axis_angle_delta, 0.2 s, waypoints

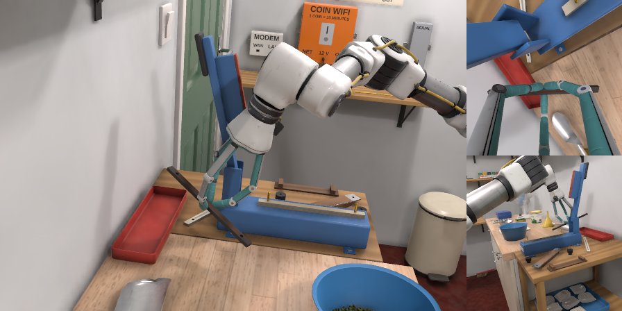R 680 286 96, 39 2 -92, -57 79 -22, 9, tips 0 -9 198, 6 2 198, -16 9 199. Camera 439 1080 545, 23 -89 -39, -96 -28 8

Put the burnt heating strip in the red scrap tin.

position: 5.8 0.1 -0.9; rotation: 0.40 -0.30 -0.87 23.6; gripper: 0.0; thumb: 0.0 0.3 -0.1; index: -0.7 0.1 -0.2; middle: 1.2 -0.7 -0.4
